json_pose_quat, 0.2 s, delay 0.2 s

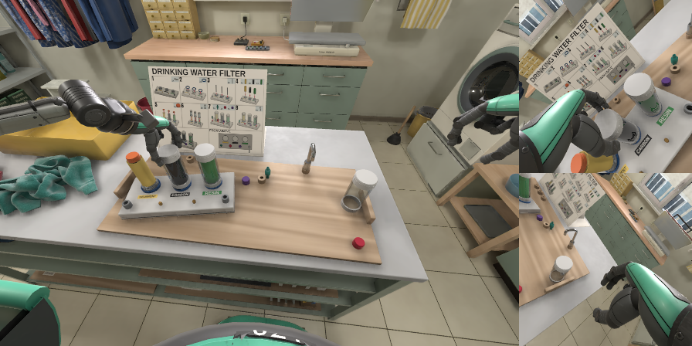R 458 -376 1132, 2 1 -100, 86 50 2, 44, tips 15 17 124, 24 76 125, 7 76 126, -10 40 66, -21 39 60. L 477 313 1032, 0 -1 -100, -99 16 0, 64, tips 15 -7 125, 24 -86 126, 6 -86 125, -10 -40 66, -21 -39 60. Base. Head 7 45. Camera 99 10 1394, 67 9 -73, 12 -99 -1
{"right": {"position": [0.458, -0.376, 1.132], "rotation": [0.007, 0.498, 0.867, 0.008], "gripper": 0.044, "thumb": [0.015, 0.017, 0.124], "index": [0.024, 0.076, 0.125], "middle": [0.007, 0.076, 0.126], "ring": [-0.010, 0.040, 0.066], "little": [-0.021, 0.039, 0.060]}, "left": {"position": [0.477, 0.313, 1.032], "rotation": [0.003, 0.648, -0.762, 0.003], "gripper": 0.064, "thumb": [0.015, -0.007, 0.125], "index": [0.024, -0.086, 0.126], "middle": [0.006, -0.086, 0.125], "ring": [-0.010, -0.040, 0.066], "little": [-0.021, -0.039, 0.060]}, "base": [0.000, 0.000, 0.000], "head": [0.125, 0.784]}

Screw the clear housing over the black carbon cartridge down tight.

{"right": {"position": [0.459, -0.376, 1.131], "gripper": 0.045, "thumb": [0.015, 0.016, 0.124], "middle": [0.006, 0.076, 0.126], "little": [-0.022, 0.039, 0.060]}, "left": {"position": [0.478, 0.314, 1.031], "rotation": [0.006, 0.891, -0.454, 0.002], "ring": [-0.010, -0.041, 0.066]}}
